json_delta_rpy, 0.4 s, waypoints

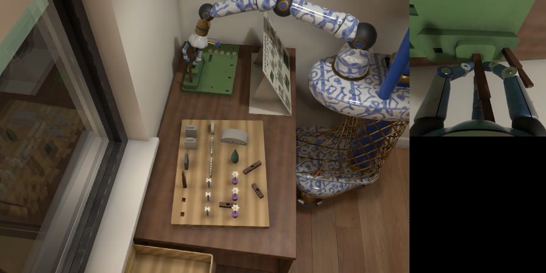R 771 -41 109, 28 18 -94, 40 87 29, 19, tips 0 -15 147, 13 10 147, -18 11 146. Base. Camera 483 1300 1299, 11 -60 -79, -99 -14 -4

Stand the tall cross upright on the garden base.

{"arm": {"position": {"x": -0.1, "y": 0.1, "z": -1.7}, "grip": 0.16, "thumb": {"thumb_x": 0.0, "thumb_y": -1.3, "thumb_z": 0.0}, "index": {"index_x": 1.9, "index_y": 0.7, "index_z": 0.5}, "middle": {"middle_x": -2.6, "middle_y": 1.5, "middle_z": 0.0}}, "base": {"forward": 0.0, "left": -0.1, "turn_left": 0.0}}
